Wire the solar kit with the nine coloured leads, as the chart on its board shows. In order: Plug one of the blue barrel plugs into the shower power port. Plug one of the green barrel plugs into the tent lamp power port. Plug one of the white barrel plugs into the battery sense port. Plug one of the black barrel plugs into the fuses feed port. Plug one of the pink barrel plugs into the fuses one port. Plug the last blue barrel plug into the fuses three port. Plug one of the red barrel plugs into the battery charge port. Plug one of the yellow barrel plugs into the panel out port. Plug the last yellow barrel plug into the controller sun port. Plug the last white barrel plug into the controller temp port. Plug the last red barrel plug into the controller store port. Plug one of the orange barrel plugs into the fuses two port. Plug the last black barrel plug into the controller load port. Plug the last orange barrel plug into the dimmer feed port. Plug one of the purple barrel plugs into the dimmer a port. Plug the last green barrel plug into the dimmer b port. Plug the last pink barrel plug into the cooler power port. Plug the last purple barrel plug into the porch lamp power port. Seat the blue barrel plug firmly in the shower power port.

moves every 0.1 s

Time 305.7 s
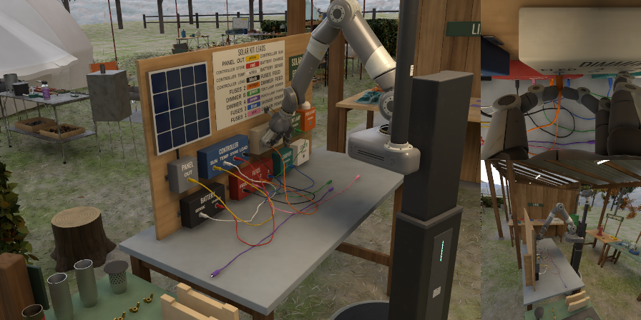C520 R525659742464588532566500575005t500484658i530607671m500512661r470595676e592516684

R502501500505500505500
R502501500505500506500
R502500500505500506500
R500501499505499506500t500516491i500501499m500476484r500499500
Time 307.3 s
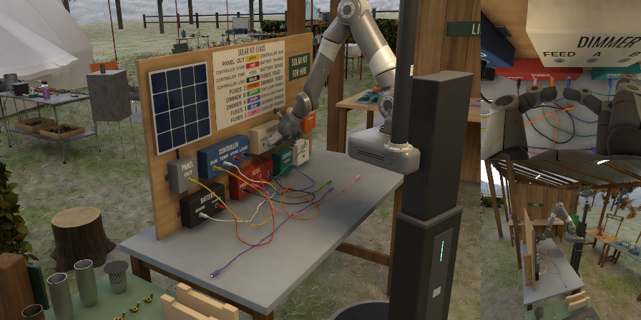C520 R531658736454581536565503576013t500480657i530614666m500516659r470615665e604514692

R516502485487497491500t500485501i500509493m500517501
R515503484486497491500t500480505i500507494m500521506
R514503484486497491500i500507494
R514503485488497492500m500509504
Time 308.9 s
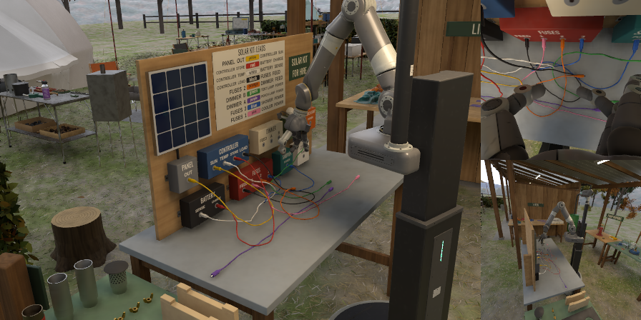C520 R543661723471596505560514578055t500460663i530622659m500539665r470618663e607512689

Rr500505496
Rr500505496
Rr500504496
hold
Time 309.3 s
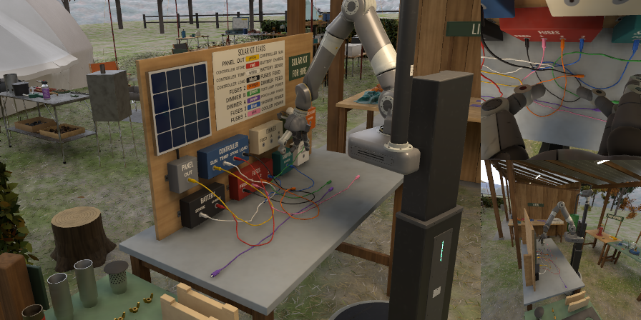C520 R543661723471596505560514578055t500460663i530622659m500539665r470623659e607512689

hold
R502506501500504499500t500508495i500502498m500491495
R504512503500508498500t500512495m500487495
R506517504500512497500
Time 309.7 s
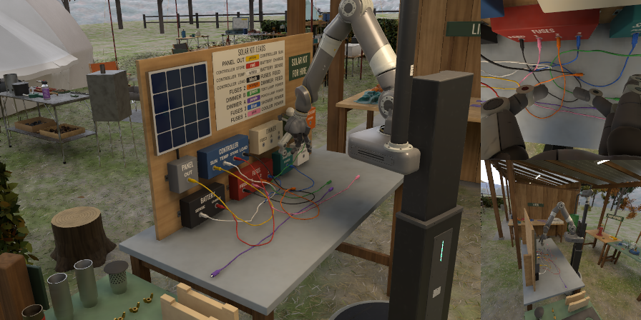C520 R545665724474596507567513573039t500467660i530622660m500530661r470624657e604513689

R507519504501515496500m500493498
R507519504501517496500t500503499m500496499
R506518504501517496500t500502500
R506517504501517495500t500502500i500504496
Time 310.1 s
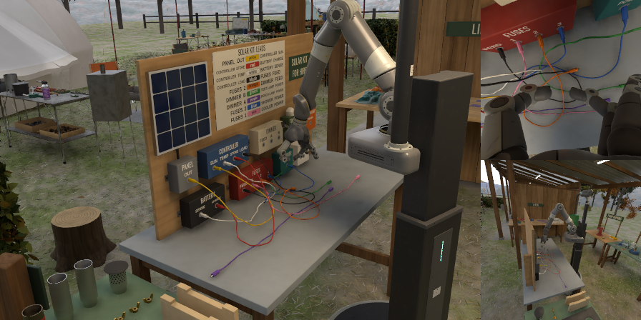C520 R548673726482597513584508554029t500472658i530621660m500525660r470624657e592517686

R505517504501517495500
R504517503502516495500t500501500
R504517503502516496500i500503497
R503517503501517496500
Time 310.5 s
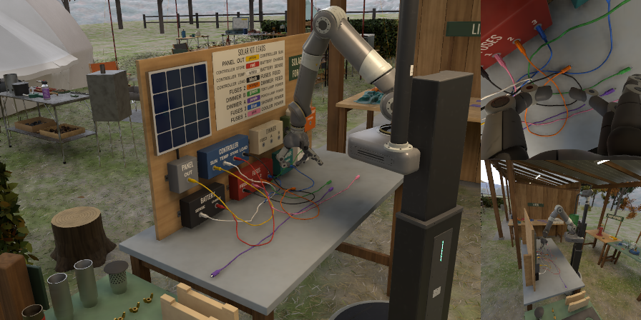C520 R549680728491598518594502534028t500473658i530621660m500524660r470624657e578523679

R503518503501517495500
R501519503501516495500i500503497
R501520503501516496500
R501522504501516496500
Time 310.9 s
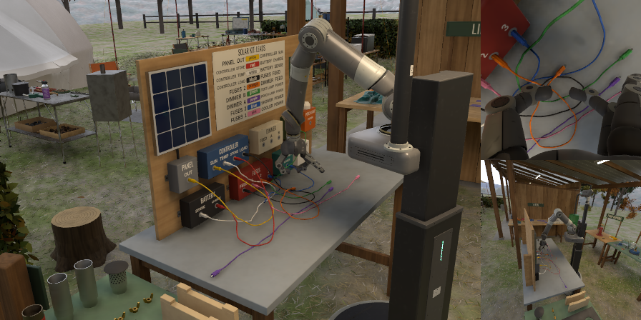C520 R551688729503598519600495508028t500473658i530620661m500524660r470624657e564533672

R500523504501515496500i500503497
R498523502501510497500
R498521502501504499500i500503497
R500516502i500503497
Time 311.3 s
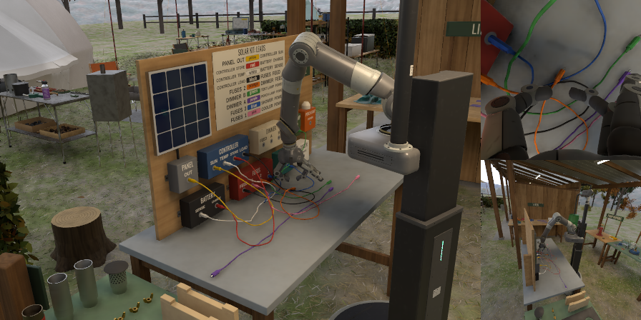C520 R550698731510598519599491492027t500473658i530618663m500524660r470624657e555545669

R500511501500500500500i500506494
R499505500
hold
hold
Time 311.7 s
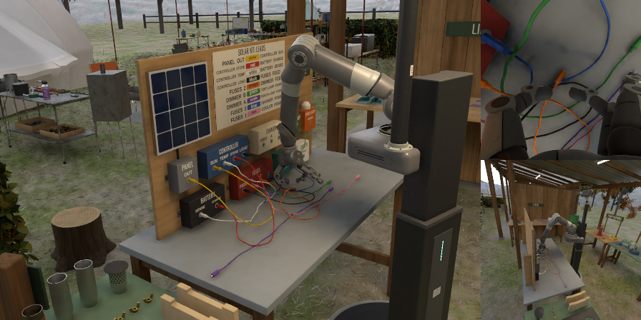C520 R550701731510598519599491492027t500473658i530619662m500524660r470624657e553548670

hold
hold
hold
hold
R501504501
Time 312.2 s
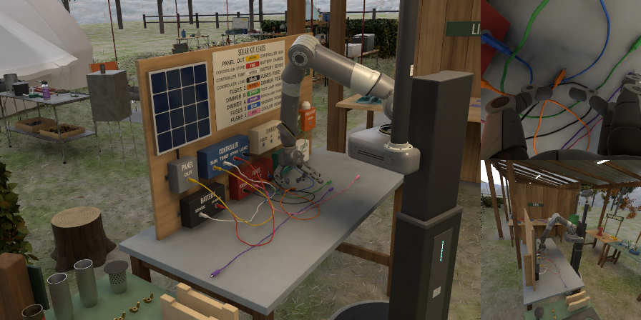C520 R550702731510598519599491492027t500473658i530619662m500524660r470624657e554548670

R501508503
R501512504499500500500e502507515
R501513503498501501500e502508517
R501513503e500509512
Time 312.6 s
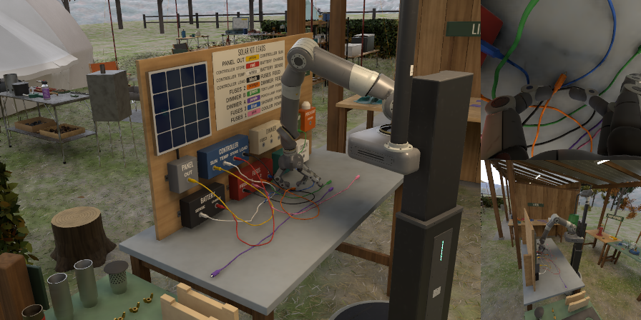C520 R550706732510598518599491491027t500473658i530619662m500524660r470624657e554551675

R500512501
R500508500
R501505500
hold
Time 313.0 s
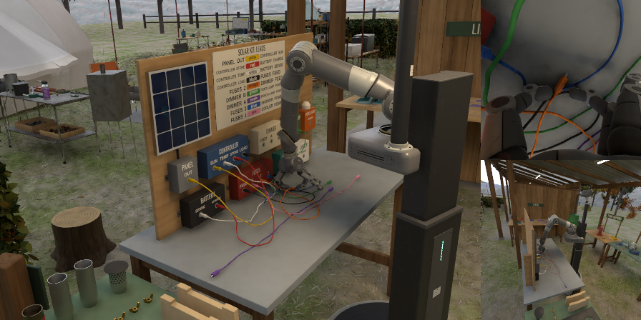C520 R551710733510598518599492491027t500473658i530619662m500524660r470624657e553554678

R500501500
hold
Rt500505500m500495500
hold
hold
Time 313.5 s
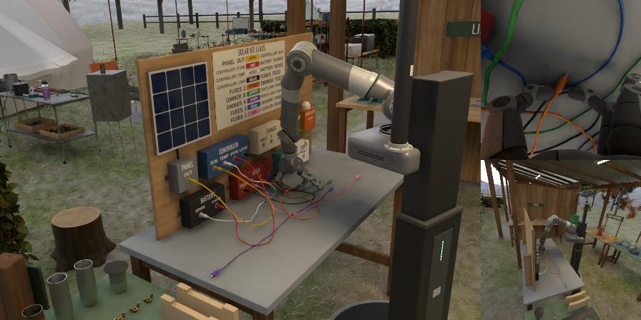C520 R550711733510598518599492491024t500475658i530619662m500522660r470624657e553554678

Rt500503500m500495500
Rt500503500m500495500
Rt500503500m500495500
Rt500504500m500495500
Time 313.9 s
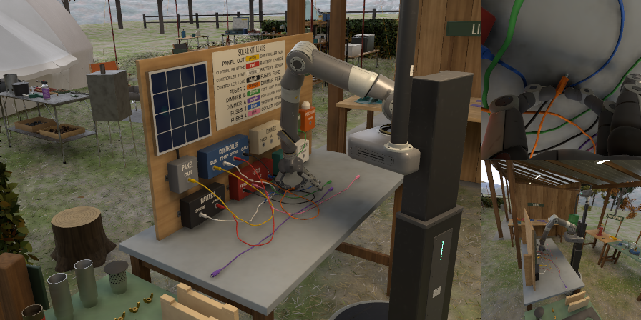C520 R550710733510598518599492491014t500479658i530619662m500517660r470624657e553554678

Rt500504500m500495500
Rt500504500m500495500
Rt500502498m500496498
Rt500503498i500503497m500494497r500496504
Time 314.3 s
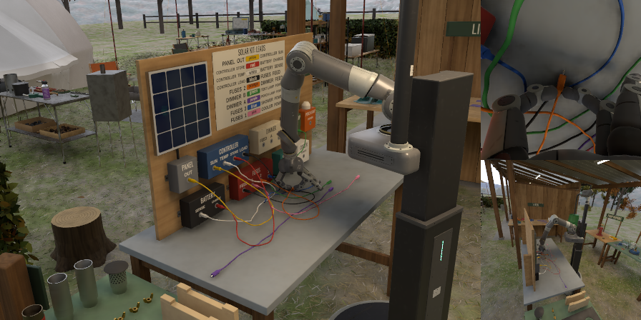C520 R550710733510598518599492491006t500482659i530619662m500512660r470624657e553554678

Rt500504497i500501499m500493496r500494505
Rt500505498i500499500r500493506
Ri500499500m500493496r500493505
Rt500506497i500499501m500492496r500492506
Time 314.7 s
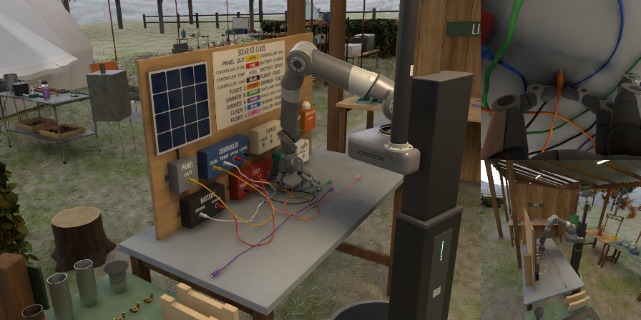C520 R550710733510598518599492491006t500482658i530615665m500512660r470619662e553554678

Ri500499501m500491496r500492506
Rt500507496i500499501m500490495r500492505
R500501500i500497502r500492505
Ri500496502r500492505
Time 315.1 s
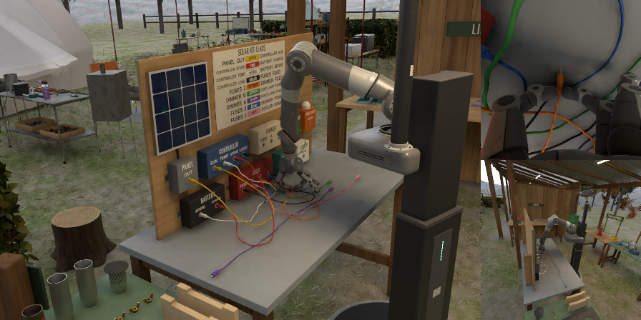C520 R550710733510598518599492491006t500482658i530612667m500512660r470609669e553554678

R500501500i500497502r500492505
Ri500496502r500492505
Ri500494504r500494503
Ri500495503
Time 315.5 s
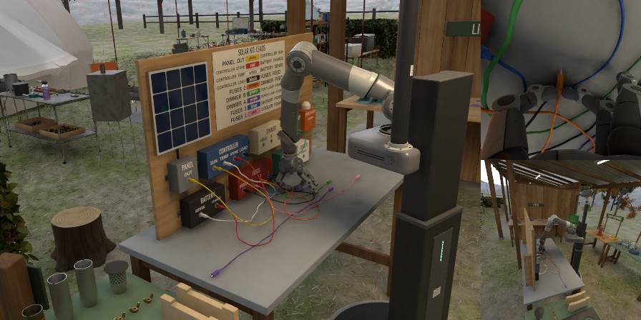C520 R550711733510598518599492491006t500482658i530606671m500512660r470601674e553554678

R500499500t500508495i500496502m500487493r500498501
Rt500510495m500485492r500497501
Rt500511494i500498501m500484491r500496501
Rt500508496i500496502m500489494r500496502
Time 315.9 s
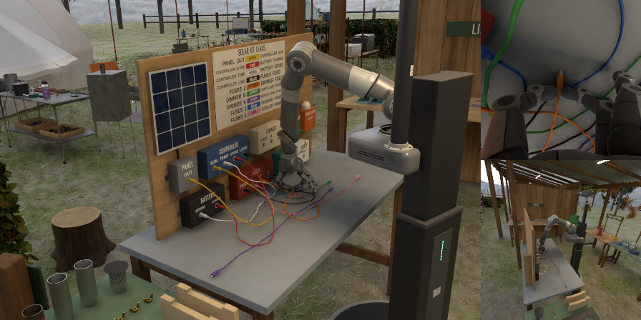C520 R550711733510598518599492491005t500482659i530602673m500511660r470599675e553554678

Rt500509495m500487493r500496502
Rt500511494m500485491
R500497500i500498501m500484490r500497501
R501491500t500512493m500483489
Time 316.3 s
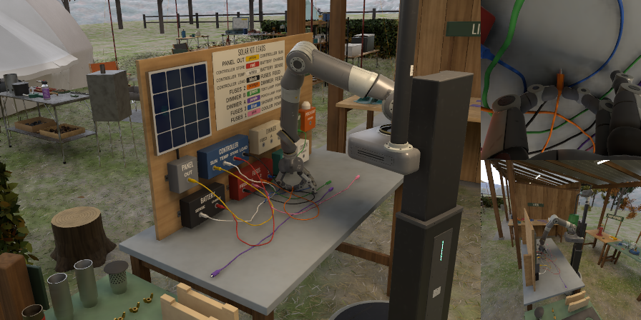C520 R550710733510598518599492491005t500483659i530598675m500511660r470596676e553554677

R501482501t500510494i500498501m500486492
R502473501t500508496m500489494r500499500
R502466501501496500500
R502463500503491502500t500509495i500499500m500487493
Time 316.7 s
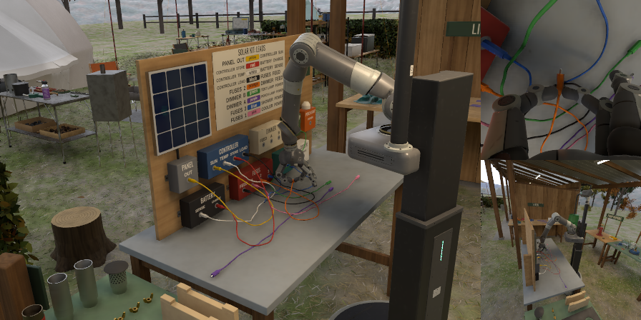C520 R551699733509598519599492494005t500483659i530597676m500511661r470593677e556545673

R501464500504487503500t500510494m500485492r500501500
R500467499505484503500t500511493m500483490
R499471500506483503500t500512492i500499500m500481488
R497473499506483504500t500514492m500479487
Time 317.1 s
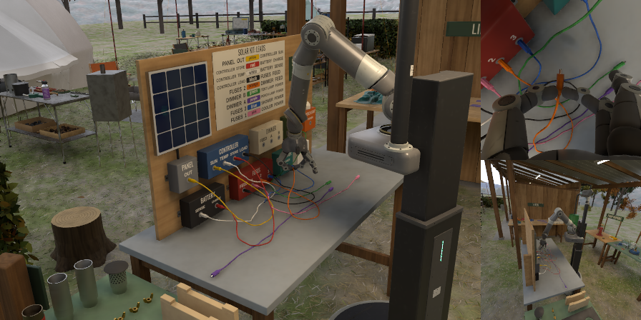C520 R551684733499596527599497516005t500483659i530596676m500511661r470595676e567529672

R496474499505483504500t500515490m500478485
R495475500505484503500
R492477499505484504500
R489478498505483504500
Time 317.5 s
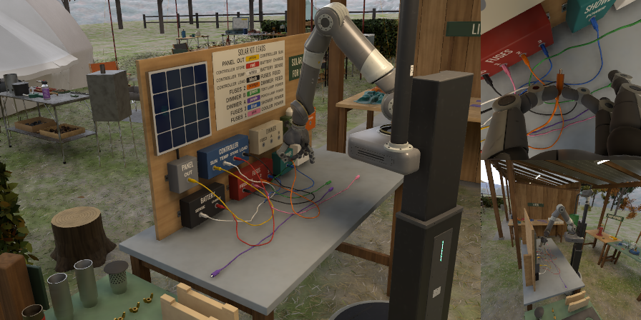C520 R548673732485593533591500541005t500483659i530595676m500511661r470594676e580519673

R487478499506483504500
R484479500506483504500
R480482502505483504500
R476484506505484504500
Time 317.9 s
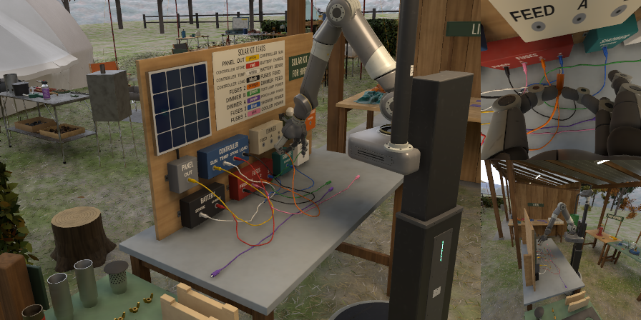C520 R540663732470589535577500564005t500483659i530595676m500511661r470594676e590513676

R475488510504488503500
R477493511502493502500
R482498509
R487499507t500512492i500498501m500482489r500499500
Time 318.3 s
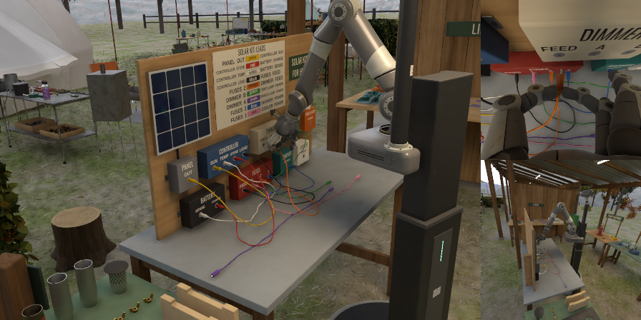C520 R531660736464587534568500573005t500483659i530595676m500511661r470594676e592514680

R493500505t500509495i500497501m500488493r500497501
R498500502t500508495i500498501m500489494r500499501
hold
Ri500501500r500501500
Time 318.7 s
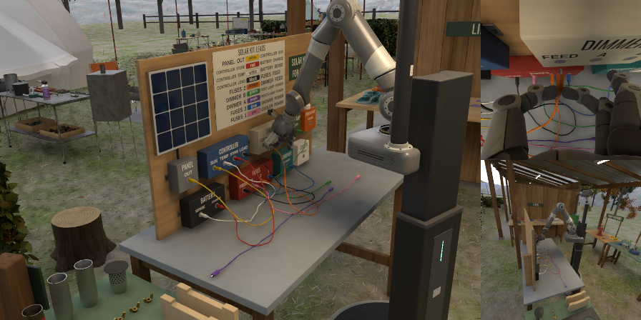C520 R528660738464587534569500573005t500483659i530593677m500511661r470593677e591515681

hold
hold
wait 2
R496498503497499497500
R492497505494499494500
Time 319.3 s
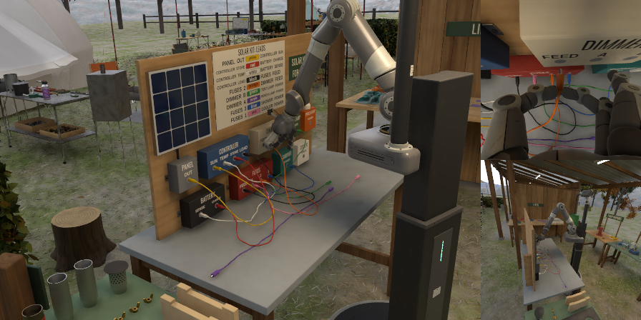C520 R528660738465588533568500573005t500483659i530594677m500511661r470594677e591515681

R493498505495499495500i500501499m500488493r500501499
R495499504
R497499503
R498499501
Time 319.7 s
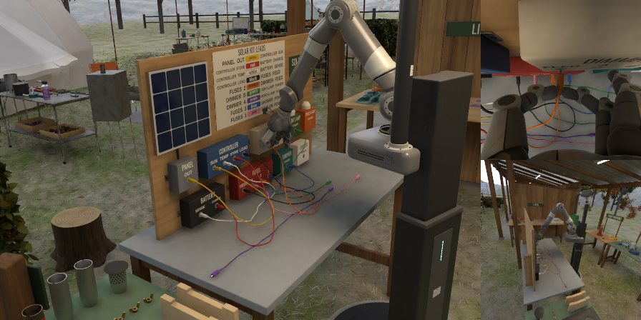C520 R525659740469591528568500574005t500483659i530595676m500511661r470594676e589516681

hold
Rt500510494m500485491
Rt500511493m500483490
Rt500513492m500481488
Rt500516490m500477484r500501500
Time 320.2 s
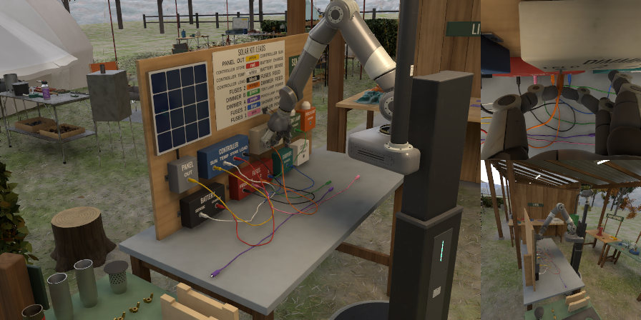C520 R525659740469591528568500574005t500483659i530595676m500511661r470594676e589516681

R499499503t500520486m500471478
R500498505m500470478
R500498506t500521486r500499500
R500497508
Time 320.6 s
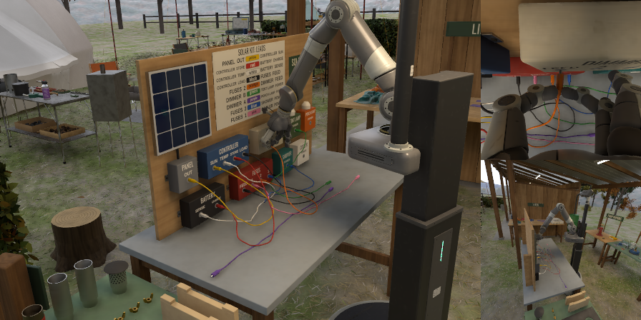C520 R525659740469591528567500574005t500483659i530595676m500511661r470595676e590516682

R499498509
R498498509
R498499507
hold
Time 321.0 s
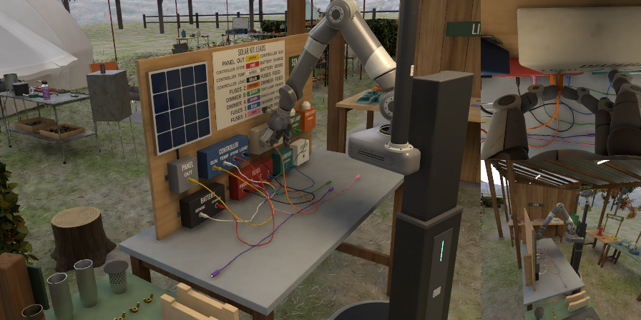C520 R525658741468591528567500574005t500483660i530595676m500511661r470594676e590516683

hold
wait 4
R499499504
R499500502501499501500
R499500502503499503500
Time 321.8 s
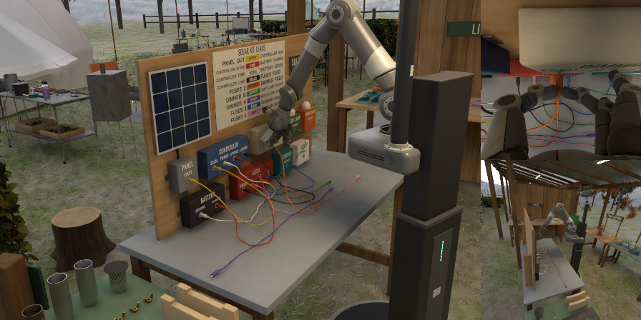C520 R525658741468590528566500575005t500483660i530595676m500511661r470594676e591516683

R500500502504500505500
R500500503505500506500
R500500503506500507500
R501500503506500507500
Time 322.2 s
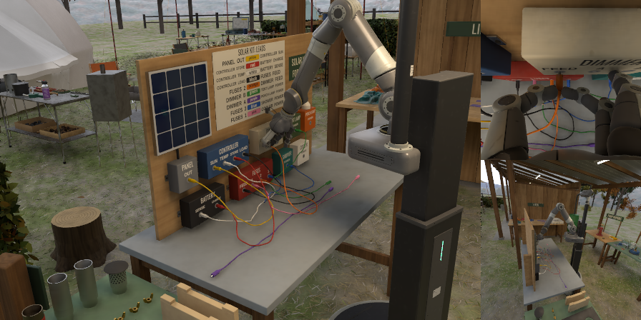C520 R525659741461586533566501576005t500483660i530595676m500511661r470594676e593516685

R501500503506500507500e502501504
R500500503506500507500
R500500503506500507500
R500500503506499507500
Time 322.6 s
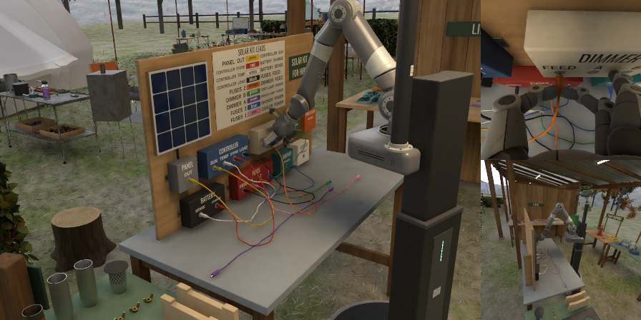C520 R525659741451577541565501576005t500483660i530595676m500511661r470594676e594517687

R500500503506500507500
R500500504506500507500
R500499504506500507500
R500500504506500507500
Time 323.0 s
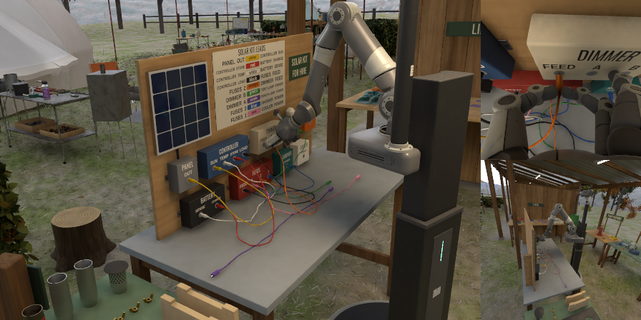C520 R525659741444569546564501577005t500483660i530595676m500511661r470594676e593519691

R500500504506500506500
R499500504506500507500
R499500503506500507500
R499500504506500507500
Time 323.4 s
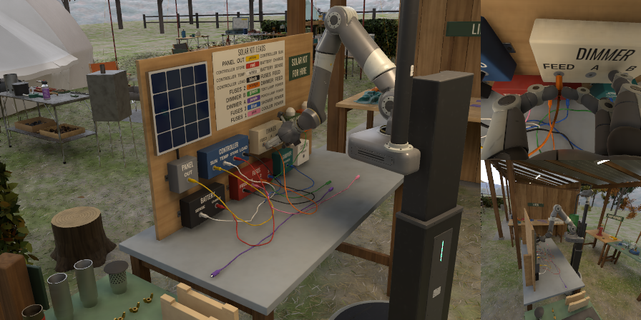C520 R526659742437559551563500578005t500483660i530595676m500511661r470594676e591523695

R499500504506500507500
R499500504506500507500
R498500504506500507500
R496500505
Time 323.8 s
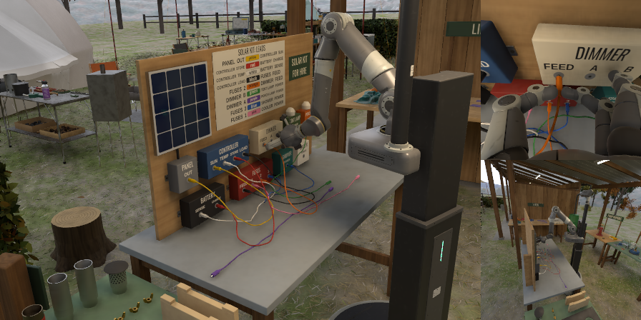C520 R526659742432548554562500578005t500483660i530595676m500511661r470594676e589529701

R494500507
R493499507
R494499507
R494499508
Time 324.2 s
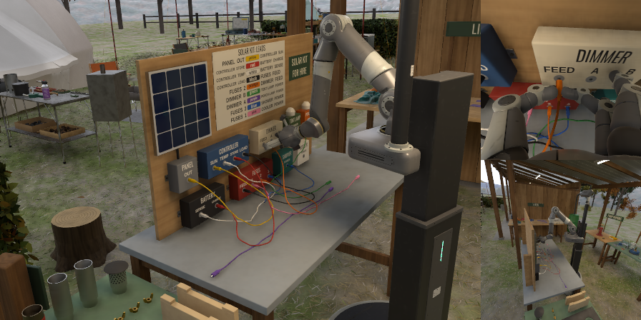C520 R524659743431546556563500578005t500483660i530596675m500511661r470594676e588530702

R494499509
hold
hold
hold
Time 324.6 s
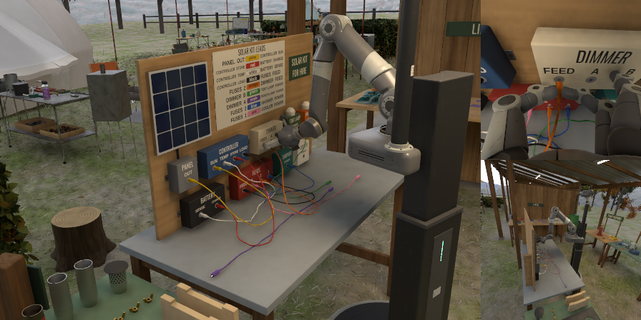C520 R524659743432546557564500577005t500483660i530597675m500511661r470594676e588530701

hold
hold
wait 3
R496498507
R497497507
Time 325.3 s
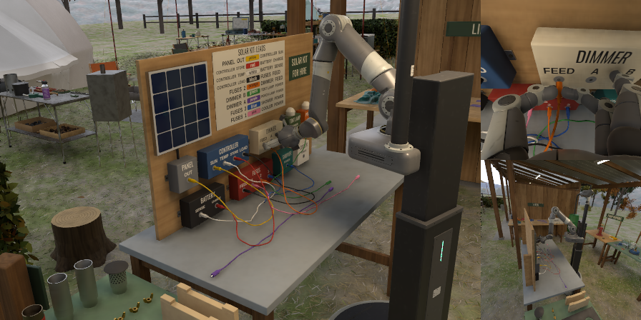C520 R524659743432546557564501577005t500483660i530597675m500511661r470594676e588530701

R497495507
R496494507
R495494507
R494495508
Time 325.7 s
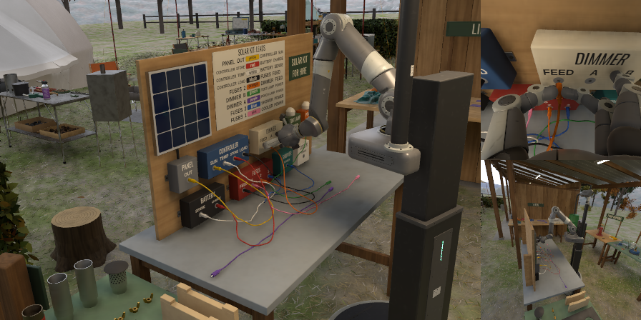C520 R524658743432546557564501577004t500483660i530597675m500511661r470594676e589529701

R493496508
R493498506t500517489i500496502m500476483
R494498506
hold
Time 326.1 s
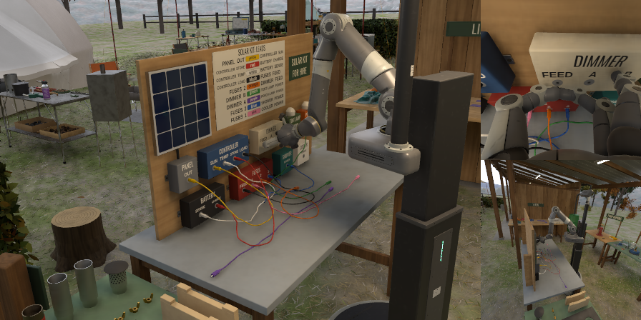C520 R523658744433546558566501575000t500488657i530599674m500504657r470594676e588529700

Rt500517489
Rm500475482
R500501501500500500500t500517489
Rm500476482
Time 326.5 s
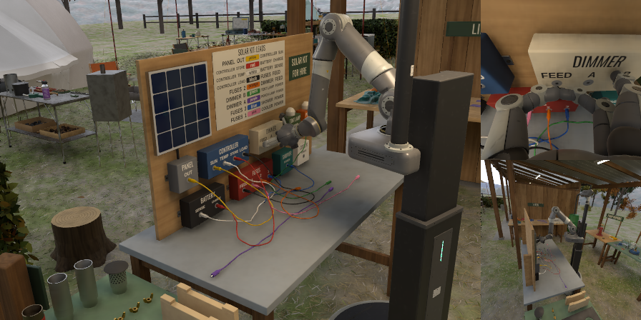C520 R523657744434545560568501574000t500488657i530597675m500505658r470594676e588529700

R499501500t500516489
Rt500515489m500477482
Rm500478482
Rt500512490i500493503m500481485r500494503
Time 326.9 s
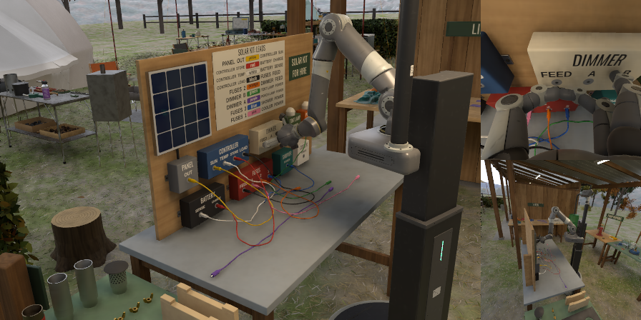C520 R523658744433545559567501574000t500488657i530596675m500505657r470594676e588529700

Rt500508493i500491504m500486490r500491503
Rt500504496m500492494r500491503
Rt500500498i500491504m500498498r500491503
Rt500498499i500494503m500503500r500492503
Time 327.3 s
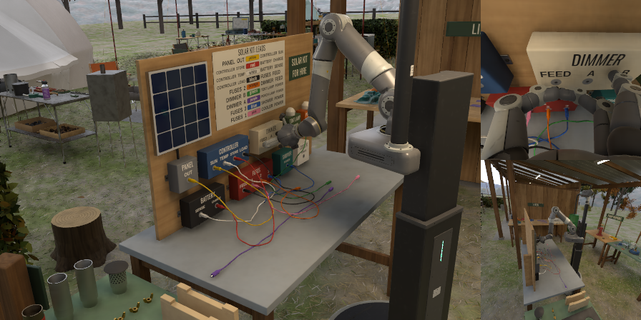C520 R524658744434545559567501574000t500487656i530595676m500505657r470585679e588529700

R502499496t500495500i500499500m500506502r500502500
R508499492t500489501i500510495m500515503r500521491
R514500489494502501500t500485502i500526485m500520504r500537481
R517501487488506502500i500523487m500517502r500537478
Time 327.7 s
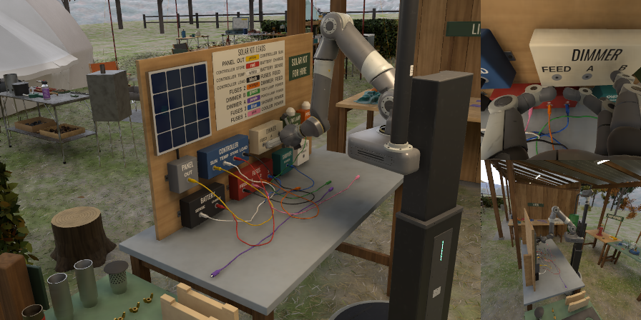C520 R527658741434547558568504573016t500478657i530603672m500517659r470600674e590528700

R518502488485508502500t500493501i500516489m500510501
R517503489484509502500t500498500i500511491m500503500
R516504491484509501500m500499500
R515505492484508500500t500501501
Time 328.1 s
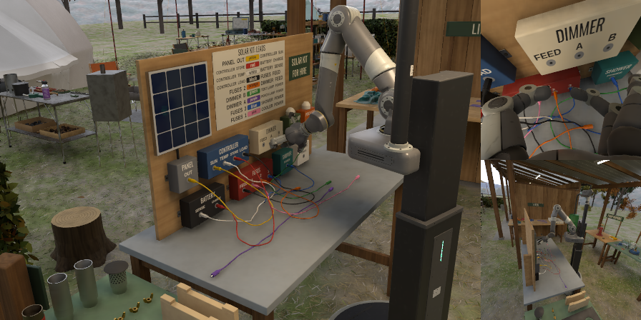C520 R534659737439557555576520562032t500471657i530621660m500527660r470623658e597522698

R515507493484508499500t500502501r500501499
R515508494484509498500m500499500
R514509495484509497500m500499500
R514510496484509497500
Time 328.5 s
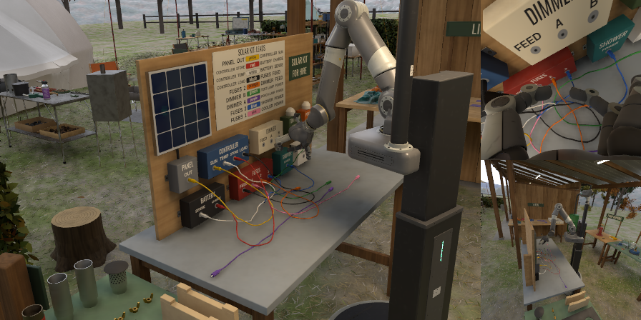C520 R541663734447571547583532545029t500473658i530624657m500525660r470624657e603518696

R514512497484509496500m500499500
R513512498485509494500t500501500m500499500
R512513499486509493500
R512515499487510492500
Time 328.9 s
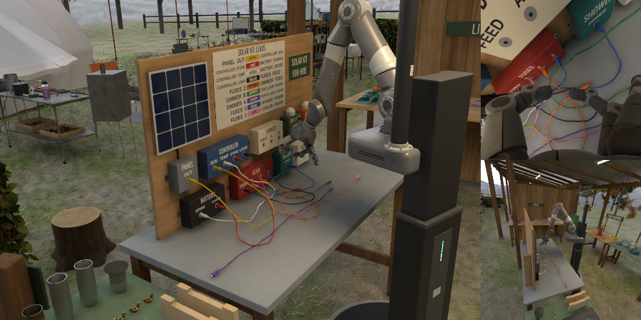C520 R548669732461585534592533522027t500473658i530624657m500524660r470625657e605517696

R512517499488510491500
R511518499488510490500
R508518499490510489500
R506518499493510489500
